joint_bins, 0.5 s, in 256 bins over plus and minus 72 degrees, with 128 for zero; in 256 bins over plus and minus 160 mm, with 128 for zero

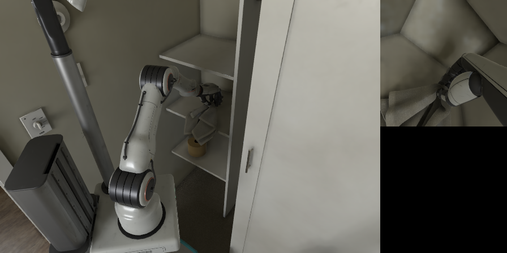R joints -67 47 82 -95 27 95, 451 721 947, 26 14 -95, 71 64 29, 5, tips 20 54 176, 29 80 179, 6 81 178, -18 73 173, -40 75 155. Torso joints 577. Camera 206 -502 1798, 7 77 -64, 99 -13 -4

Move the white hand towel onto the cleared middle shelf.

131 156 91 128 130 124 0 128 128 128 128 127 128 128 128 128 128 127 128 128 128 128 128
